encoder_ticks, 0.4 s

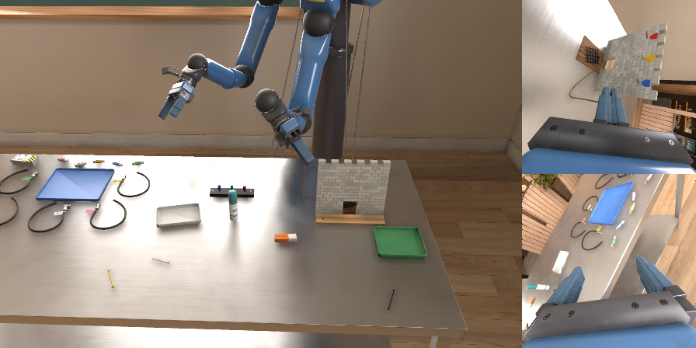R joints -34 32 92 0 -69 -148, 650 172 131, 68 46 -57, 23 -87 -43, 94. L joints 40 22 112 -51 -101 -70, 342 660 137, -28 76 -59, 20 64 74, 2. Torso joints 587. Base. Camera 989 1835 940, -32 -78 -54, -92 39 -1
1658,2411,3097,2048,1262,359,94,2507,2295,3318,1471,894,1249,2,587,0,0,2048

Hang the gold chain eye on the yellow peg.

1659,2411,3096,2049,1262,359,94,2537,2363,3242,1396,830,1569,4,587,0,0,2048
